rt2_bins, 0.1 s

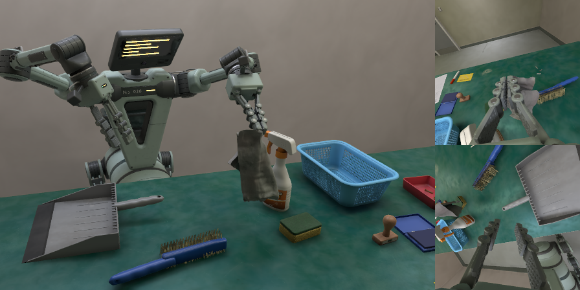R 667 -168 225, 20 39 -90, -68 -60 -41, 36. L 851 133 289, 87 -11 -48, -12 -99 0, 2. Camera 1557 -295 595, -83 38 -40, 40 92 4

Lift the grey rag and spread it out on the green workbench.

0 124 134 129 140 140 118 177 113 127 128 128 130 121 243
